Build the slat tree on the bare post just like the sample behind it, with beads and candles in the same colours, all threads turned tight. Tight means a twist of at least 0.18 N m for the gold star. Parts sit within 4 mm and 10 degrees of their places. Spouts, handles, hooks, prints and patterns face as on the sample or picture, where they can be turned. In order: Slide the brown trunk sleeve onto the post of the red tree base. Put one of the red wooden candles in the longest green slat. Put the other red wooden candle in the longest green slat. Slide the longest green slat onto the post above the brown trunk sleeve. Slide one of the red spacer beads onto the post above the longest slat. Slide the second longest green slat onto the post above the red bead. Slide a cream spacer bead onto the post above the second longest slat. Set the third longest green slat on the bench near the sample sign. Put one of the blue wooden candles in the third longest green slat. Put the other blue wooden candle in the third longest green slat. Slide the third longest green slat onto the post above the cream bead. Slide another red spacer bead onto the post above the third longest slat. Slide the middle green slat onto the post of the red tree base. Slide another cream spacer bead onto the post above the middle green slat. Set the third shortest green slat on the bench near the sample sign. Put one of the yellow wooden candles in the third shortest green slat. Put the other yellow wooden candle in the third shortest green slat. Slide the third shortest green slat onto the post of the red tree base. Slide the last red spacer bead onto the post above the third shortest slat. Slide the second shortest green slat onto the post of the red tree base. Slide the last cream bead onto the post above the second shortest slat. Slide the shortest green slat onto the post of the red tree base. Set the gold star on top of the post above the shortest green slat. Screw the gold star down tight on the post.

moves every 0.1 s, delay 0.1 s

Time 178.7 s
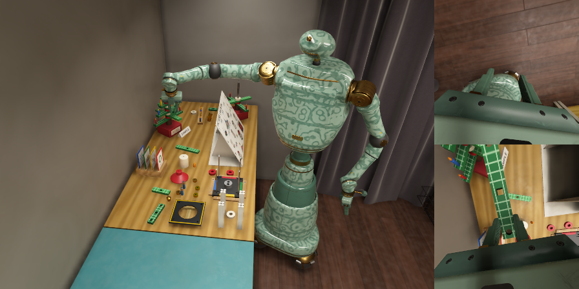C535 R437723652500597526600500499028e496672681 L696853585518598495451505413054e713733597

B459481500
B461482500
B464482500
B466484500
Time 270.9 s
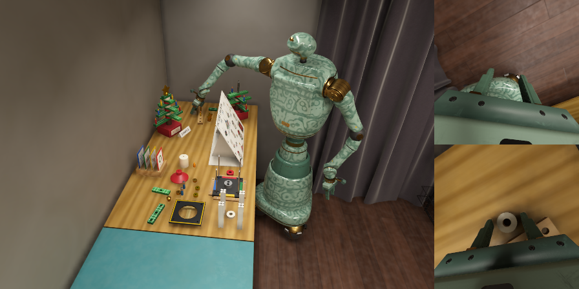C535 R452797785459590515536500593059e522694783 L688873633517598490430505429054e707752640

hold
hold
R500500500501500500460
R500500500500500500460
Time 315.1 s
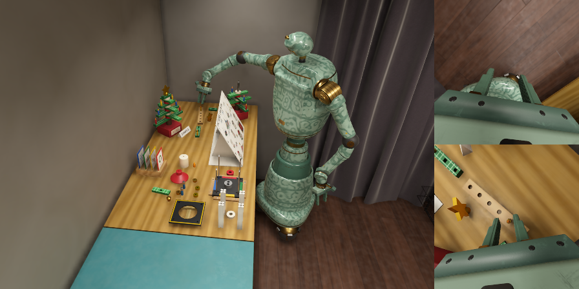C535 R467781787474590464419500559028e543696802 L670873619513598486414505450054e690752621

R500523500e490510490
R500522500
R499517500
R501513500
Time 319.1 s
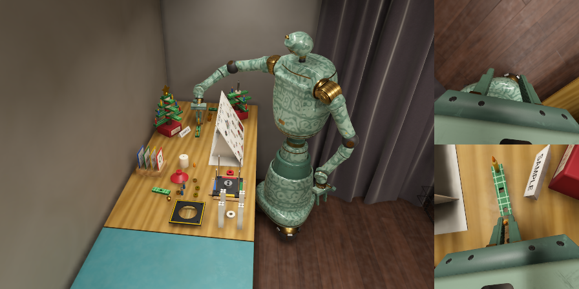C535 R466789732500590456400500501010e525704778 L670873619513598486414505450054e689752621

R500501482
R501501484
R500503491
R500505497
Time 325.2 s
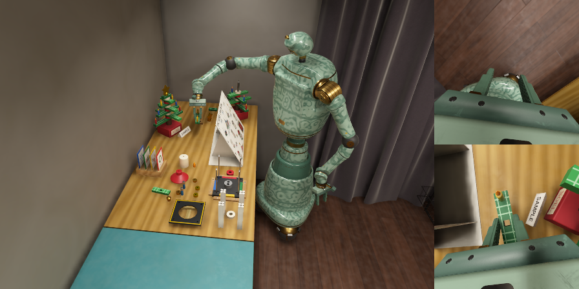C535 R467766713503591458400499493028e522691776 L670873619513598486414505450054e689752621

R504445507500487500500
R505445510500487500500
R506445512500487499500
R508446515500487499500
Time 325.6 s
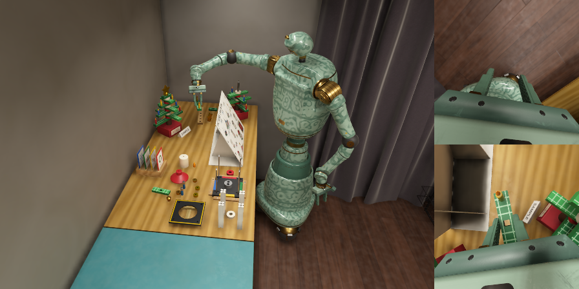C535 R468743717510591459403499475028e524682779 L670873619513598486414505450054e689752621

R509448519500487500500
R511451524500487500500
R512454528500487500500e509479508
R513460532500488499500
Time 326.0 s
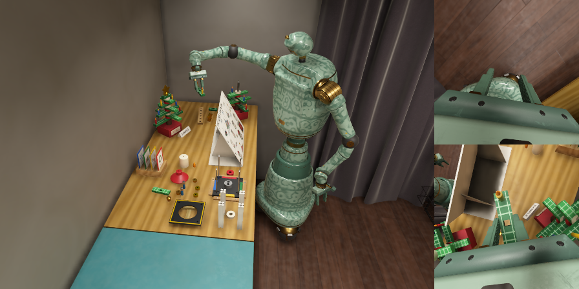C535 R472722726517591461409499458028e527674783 L670873619513598486414505450054e689752621

R514466534500489499500
R513476532500490500500
R511485528500492500500
R508492521501494499500
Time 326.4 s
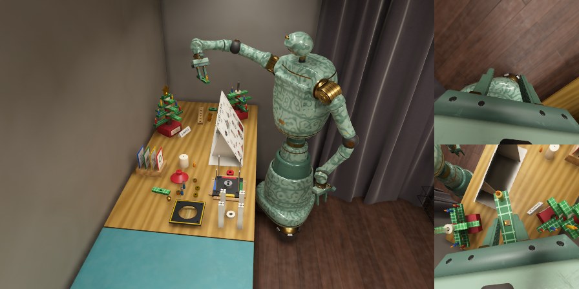C535 R477709739522591464416499445028e531670788 L670873619513598486414505450054e689752621

R505495514501496499500
R503498507
R502499502500499500500
hold
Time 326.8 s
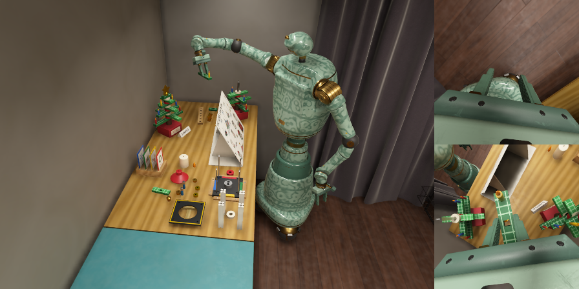C535 R479708745525591466419500441028e532670789 L670873619513598486414505450054e689752621

R500499500
hold
hold
B497505495
B492513486
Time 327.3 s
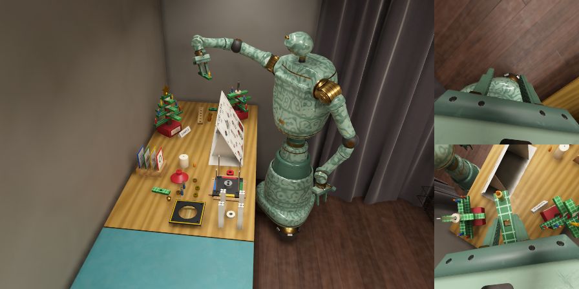C535 R479708745525591466419500441028e533670789 L670873619513598486413505450054e690752620

B486522477
B482529469
B478534463
B476538459
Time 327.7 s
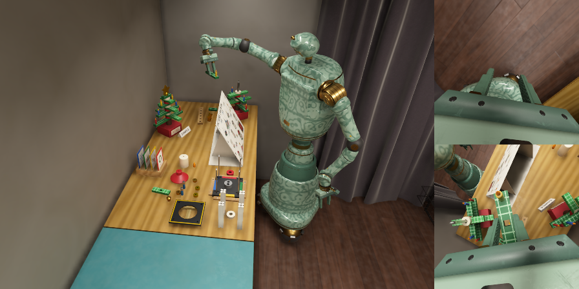C535 R496708751522591464414500449028e553670791 L675873609512598485409505458054e695752609

B476539458
B477538460
B479534464
B483528470
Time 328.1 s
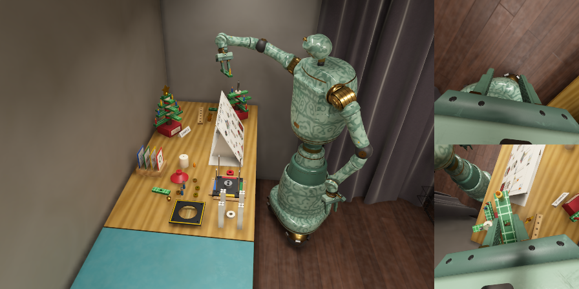C535 R518707757518591462409500458028e575670790 L681873597510598484405505468054e699752596

B488519479
B493510488
hold
hold
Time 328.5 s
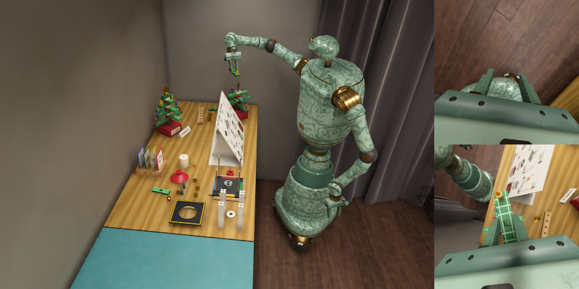C535 R529707759516591461407500463028e591670789 L682873590509598483404505473054e701752587

hold
hold
hold
hold
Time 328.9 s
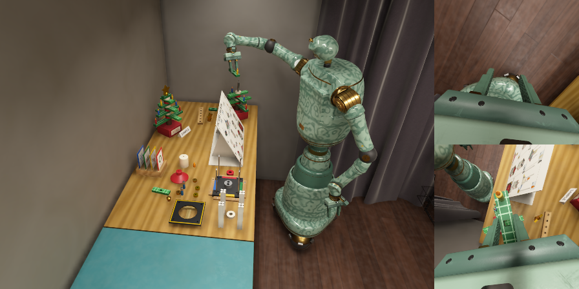C535 R528707759516591461407500463028e590670789 L682873590509598483404505473054e701752587

hold
R504499505500499500500
R509498512500497500500
R516500522500495500500
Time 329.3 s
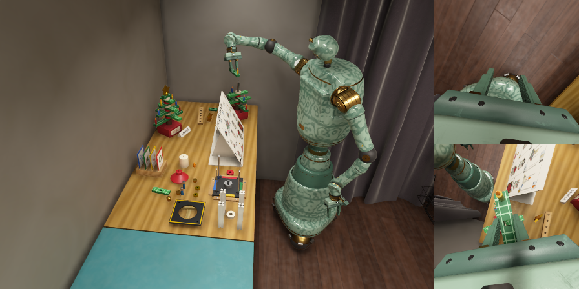C535 R530707762516591461408500461028e592670790 L682873590510598483404505473054e701752587

R521503530500493500500
R524512534500493500500
R523520533500494500500
R517526524501496500500
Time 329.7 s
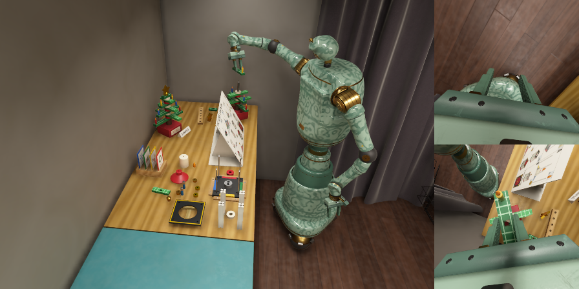C535 R539712775520590462412499453028e599674796 L682873590509598483404505473054e701752587

R510528514501497500500
R505523506
R502516503
R501508501
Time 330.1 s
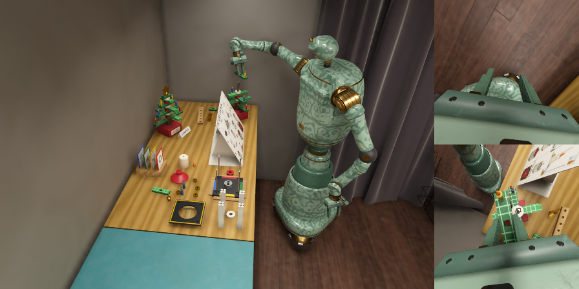C535 R542722779521591463413500450028e602678798 L682873590510598483404505473054e701752587

hold
hold
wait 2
R500496500
R500493500499500499500
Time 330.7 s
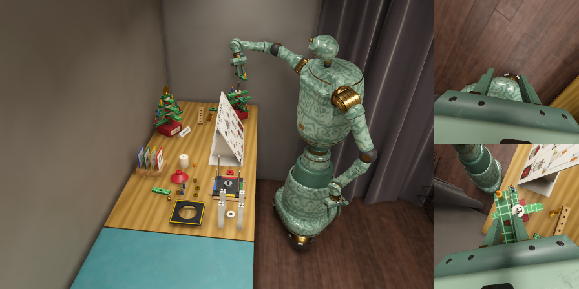C535 R542723779521591463413500450028e603678798 L682873590510598483404505473054e701752587

hold
R500500500498500499500
R500503500498500499500
R500505500498500499500
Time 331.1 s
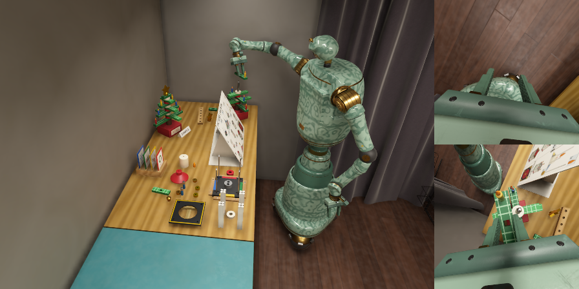C535 R542721779522590461413500450028e602678798 L682873590510598483404505473054e701752587

hold
R500501500
hold
hold
hold
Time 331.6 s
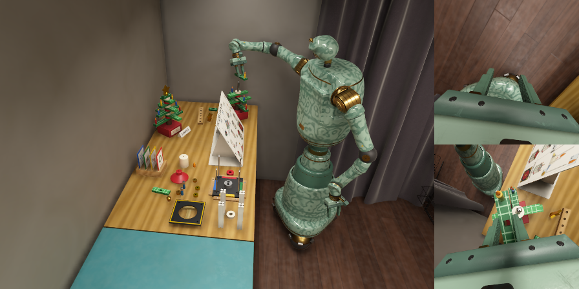C535 R542723779523589460413500450028e601678798 L682873590510598483404505473054e701752587

R497500493
R493500485
R490501479500501500500
R490502478
R493506486
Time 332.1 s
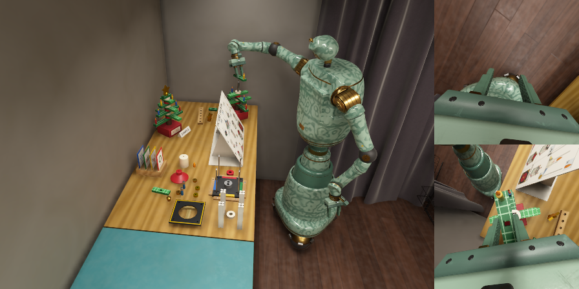C535 R539723773523589460413500451028e598677796 L682873590510598483404505473054e701752587

R497510494
R500512499
R500512500
R500512500
